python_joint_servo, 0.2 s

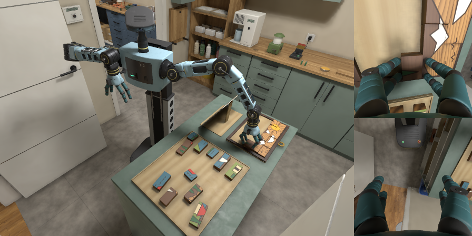R joints 111 14 -82 101 113 -98 1, 347 29 1169, 0 0 -100, 0 100 0, 112, tips 19 -66 131, 19 66 131, -19 66 131, -19 -66 131. L joints 13 117 -96 76 -8 31 -12, 72 753 904, 5 17 -98, 25 95 17, 48, tips 18 32 131, 19 -32 131, -19 -32 131, -19 32 131. Torso joints 747. Base. Camera 983 715 1787, -67 -34 -66, -47 88 2
right.servo_j([1.940, 0.239, -1.434, 1.767, 1.971, -1.710, 0.011])
right.gripper.move(0.112)
right.move_thumb(0.019, -0.066, 0.131)
right.move_index(0.019, 0.066, 0.131)
right.move_middle(-0.019, 0.066, 0.131)
right.move_ring(-0.019, -0.066, 0.131)
left.servo_j([0.226, 2.045, -1.682, 1.323, -0.133, 0.548, -0.215])
left.gripper.move(0.048)
left.move_thumb(0.018, 0.032, 0.131)
left.move_index(0.019, -0.032, 0.131)
left.move_middle(-0.019, -0.032, 0.131)
left.move_ring(-0.019, 0.032, 0.131)
torso.move(0.747)
base.move(0.000, 0.000, 0.000)

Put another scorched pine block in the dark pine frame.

left.servo_j([0.208, 2.116, -1.652, 1.396, -0.152, 0.550, -0.218])
